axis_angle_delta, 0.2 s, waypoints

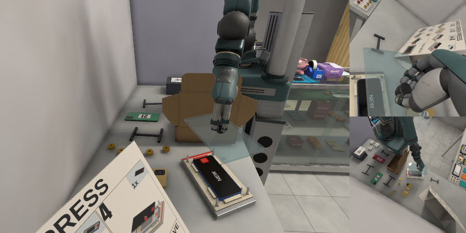R 112 464 200, -2 -4 -100, 16 99 -4, 18, tips 14 32 124, 23 64 124, 4 64 123. Base. Camera 138 900 452, 19 -85 -49, -98 -22 1

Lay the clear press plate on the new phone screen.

position: 0.0 0.0 -5.2; rotation: 0.42 -0.84 0.34 1.2; gripper: 0.3; thumb: 0.1 1.5 -0.4; index: -0.1 -0.8 -0.3; middle: 0.1 -0.7 -0.3
base: 0.0 0.0 0.0
